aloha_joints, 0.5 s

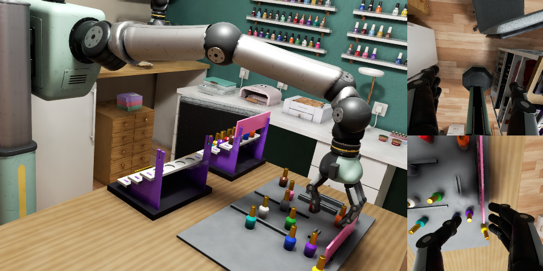R joints -27 108 -31 36 -57 52 146, 213 -904 984, -1 -8 -100, -3 -100 8, 50, tips 0 -35 145, 23 33 147, 0 33 147, -23 33 146. L joints 135 7 -128 78 -71 49 -116, 587 77 1157, 0 0 -100, 0 -100 0, 126, tips 0 76 145, 23 -74 147, 0 -74 147, -23 -74 147. Torso joints 731. Base. Camera -581 -1064 1397, 77 54 -34, 61 -78 14
[2.350, 0.125, -2.228, 1.356, -1.245, 0.862, -2.031, 1.00, 0.000, 0.076, 0.145, 0.023, -0.074, 0.147, 0.000, -0.074, 0.147, -0.023, -0.074, 0.147, -0.474, 1.877, -0.533, 0.627, -0.997, 0.905, 2.544, 0.40, 0.000, -0.035, 0.145, 0.023, 0.033, 0.147, 0.000, 0.033, 0.147, -0.023, 0.033, 0.146, 0.731, 0.000, 0.000, 0.000]

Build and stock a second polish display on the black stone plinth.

[2.360, 0.146, -2.216, 1.384, -1.246, 0.851, -2.021, 1.00, 0.000, 0.076, 0.145, 0.023, -0.074, 0.147, 0.000, -0.074, 0.147, -0.023, -0.074, 0.147, -0.419, 1.873, -0.548, 0.634, -1.033, 0.878, 2.511, 0.40, 0.000, -0.035, 0.145, 0.023, 0.033, 0.147, 0.000, 0.034, 0.147, -0.023, 0.034, 0.146, 0.731, 0.043, -0.029, 0.000]
